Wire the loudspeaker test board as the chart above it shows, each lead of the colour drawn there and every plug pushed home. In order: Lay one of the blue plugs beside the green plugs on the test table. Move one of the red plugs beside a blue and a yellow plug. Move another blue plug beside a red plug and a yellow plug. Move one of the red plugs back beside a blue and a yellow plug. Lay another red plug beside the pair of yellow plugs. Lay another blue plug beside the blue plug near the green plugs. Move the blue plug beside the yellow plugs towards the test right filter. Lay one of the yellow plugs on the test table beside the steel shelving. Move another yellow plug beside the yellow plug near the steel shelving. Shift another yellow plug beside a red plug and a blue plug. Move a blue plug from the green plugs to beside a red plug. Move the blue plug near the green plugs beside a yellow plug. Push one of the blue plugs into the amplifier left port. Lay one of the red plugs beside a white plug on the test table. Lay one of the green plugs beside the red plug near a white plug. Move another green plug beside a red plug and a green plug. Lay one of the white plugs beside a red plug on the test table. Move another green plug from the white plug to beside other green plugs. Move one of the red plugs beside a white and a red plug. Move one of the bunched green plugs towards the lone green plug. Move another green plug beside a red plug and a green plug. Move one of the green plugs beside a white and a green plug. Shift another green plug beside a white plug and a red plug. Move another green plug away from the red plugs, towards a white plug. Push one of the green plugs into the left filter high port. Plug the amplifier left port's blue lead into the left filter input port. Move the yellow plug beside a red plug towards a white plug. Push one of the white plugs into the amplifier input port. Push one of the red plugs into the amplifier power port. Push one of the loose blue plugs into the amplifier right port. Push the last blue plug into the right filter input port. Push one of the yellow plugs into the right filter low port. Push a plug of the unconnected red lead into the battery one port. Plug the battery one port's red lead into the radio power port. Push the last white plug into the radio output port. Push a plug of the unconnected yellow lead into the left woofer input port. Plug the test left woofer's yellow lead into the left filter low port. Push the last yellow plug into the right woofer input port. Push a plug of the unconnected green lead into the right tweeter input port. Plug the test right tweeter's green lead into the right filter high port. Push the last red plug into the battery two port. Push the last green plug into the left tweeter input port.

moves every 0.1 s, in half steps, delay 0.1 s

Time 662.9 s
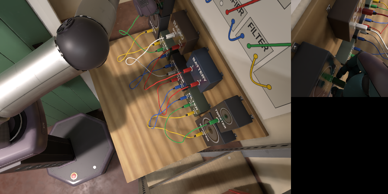C572 R520653398530570565544550426009t514530624i515566626m506542570r490541562l478540555e476582300

R462460445500496498500m500500502r500500502l501500502
R449452432500492498500t500497500i500503500m500500502r500500502
R435452417500488498500m500500502r500500502l500500502
R430452406502484498500t500497500i500503500r500499501e480434398
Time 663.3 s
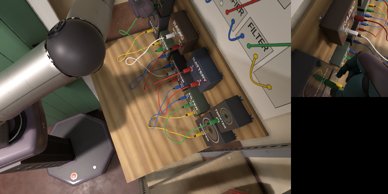C572 R515648391529569566546550427013t515527624i515567626m506542572r490541565l479540558e475575293

R436458393502482498500m500501502e477438385
R451464384502480498500t500496500i500504500
R469470375500480498500l501499501
R487476367501480496500t500496500i500504499
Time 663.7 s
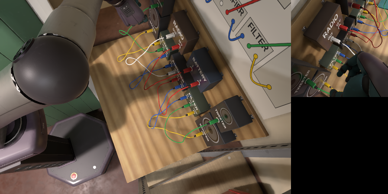C572 R505641376524568569553551432018t515524624i515570626m507543574r490540566l478540559e472565276

R498478361501480496500t500497500
R504480360503480496500
R505482368502482498500e443488362
R504486382502484498500
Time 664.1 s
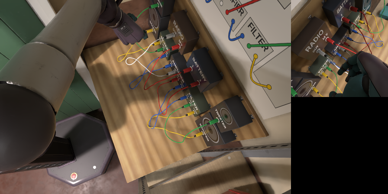C572 R504638356518567572561550438024t515520624i515574625m507543574r490540566l479539560e464558254

R502488411500486498500
R503492435500490498500
R501494464
R500496482
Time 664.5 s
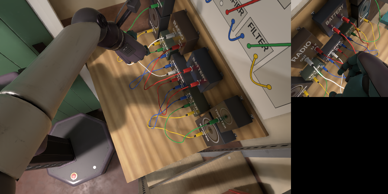C572 R505636340513567573566550443024t515520624i515574625m507543574r490540566l479539560e457557238

hold
hold
hold
hold
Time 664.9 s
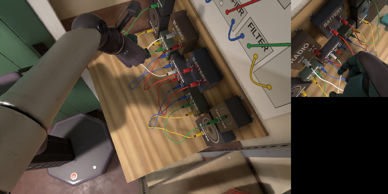C572 R505635338512566574566550444024t515520624i515574625m507543574r490540566l479539560e455558235

hold
R498500500
hold
hold
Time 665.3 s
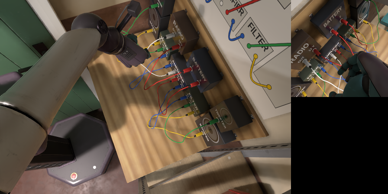C572 R505635338512567574566550444024t515520624i515574625m507543574r490540566l479539560e455557235

hold
hold
hold
hold
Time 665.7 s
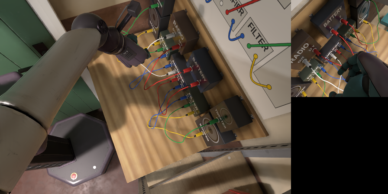C572 R505636338512567574566550444024t515520624i515574625m507543574r490540566l479539560e455558235

done
